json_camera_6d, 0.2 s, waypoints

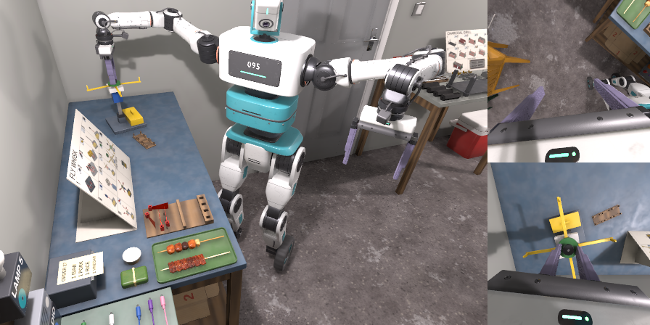R -602 -382 1498, -5 80 60, 20 60 -78, 37. L 359 10 917, -5 80 60, -89 -30 33, 128. Base. Camera 871, 5 -79 -60
{"right": {"position": [-0.602, -0.382, 1.498], "rotation": [0.979, -0.080, 0.186, 0.196, 0.600, -0.776], "gripper": 0.037}, "left": {"position": [0.359, 0.010, 0.917], "rotation": [-0.448, 0.524, -0.724, -0.893, -0.305, 0.331], "gripper": 0.128}, "base": [0.000, 0.000, 0.000]}

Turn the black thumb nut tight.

{"right": {"position": [-0.602, -0.382, 1.498], "rotation": [0.980, -0.077, 0.181, 0.191, 0.600, -0.777], "gripper": 0.022}, "left": {"position": [0.359, 0.010, 0.917], "rotation": [-0.447, 0.524, -0.725, -0.893, -0.305, 0.331], "gripper": 0.128}, "base": [0.000, 0.000, 0.000]}
